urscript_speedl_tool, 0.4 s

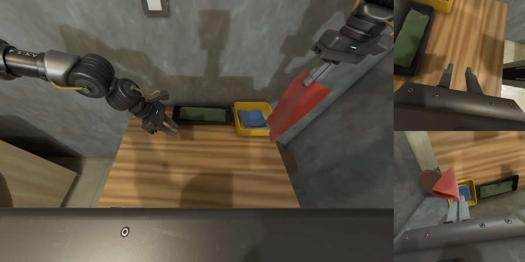R 345 248 358, -15 99 0, -99 -15 2, 3. L -90 428 304, 58 82 -1, -2 0 -100, 30. Base. Head 0 55. Camera 602, 0 82 57, 100 0 0

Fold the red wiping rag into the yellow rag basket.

speedl(in_tool([-0.003, 0.000, 0.000, 0.00, 0.00, 0.00]), a=5) # right
rq_move(255) # right
speedl(in_tool([0.000, 0.000, 0.000, 0.00, 0.00, 0.00]), a=5) # left
rq_move(186) # left
set_base([0.000, 0.000, 0.000])
set_head([0.00, 0.00])
